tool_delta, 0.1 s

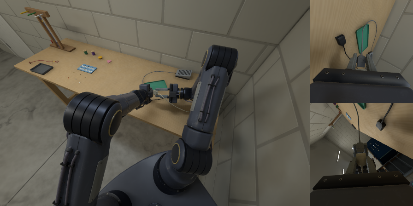R 16 555 494, -99 10 14, 0 79 -61, 29. L -31 577 524, 28 59 76, 1 -79 61, 27. Camera 690, 0 80 60, 100 0 0

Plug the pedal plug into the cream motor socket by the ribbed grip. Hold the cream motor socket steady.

R500500500500500500471 L495499498499501499474
